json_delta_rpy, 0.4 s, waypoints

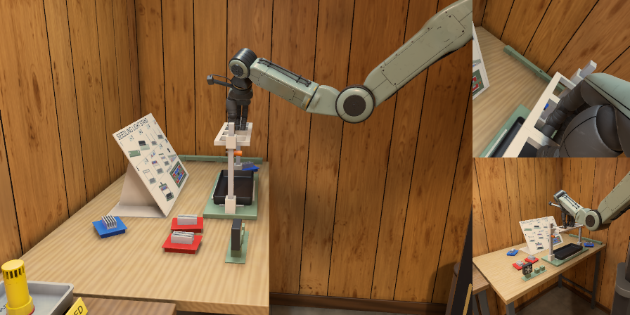R 544 512 246, 4 5 -100, 97 -26 3, 11, tips 20 42 148, 27 71 150, 5 71 149, -16 70 145. Base. Camera -667 800 489, 93 -23 -27, -24 -97 1

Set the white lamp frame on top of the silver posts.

{"arm": {"position": {"x": -0.5, "y": -0.5, "z": -8.9}, "rotation": {"roll": 0.0, "pitch": -0.1, "yaw": 0.0}, "grip": 0.00, "thumb": {"thumb_x": -1.4, "thumb_y": 18.2, "thumb_z": -6.1}, "index": {"index_x": -0.3, "index_y": -11.5, "index_z": -3.9}, "middle": {"middle_x": 0.3, "middle_y": -4.0, "middle_z": -1.5}, "ring": {"ring_x": 0.5, "ring_y": -2.8, "ring_z": -0.7}}}
